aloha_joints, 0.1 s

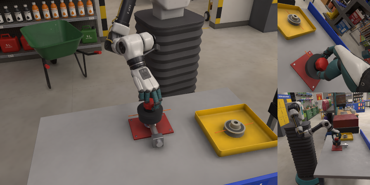R joints 9 29 108 31 -78 0, 481 -346 122, 0 -1 -100, 99 16 0, 53, tips 15 13 124, 24 80 125, 6 81 125, -10 40 65, -21 39 59. Torso joints 453. Base. Camera 1110 -629 638, -77 29 -56, 38 93 -3
[0.160, 0.511, 1.885, 0.548, -1.355, -0.005, 0.55, 0.015, 0.013, 0.124, 0.024, 0.080, 0.125, 0.006, 0.081, 0.125, -0.010, 0.040, 0.065, -0.021, 0.039, 0.059, 0.453, 0.000, 0.000, 0.000]

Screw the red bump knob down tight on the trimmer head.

[0.241, 0.627, 1.760, 0.969, -1.394, -0.479, 0.55, 0.014, 0.012, 0.124, 0.024, 0.081, 0.125, 0.006, 0.081, 0.125, -0.010, 0.040, 0.066, -0.021, 0.039, 0.059, 0.453, 0.000, 0.000, 0.000]
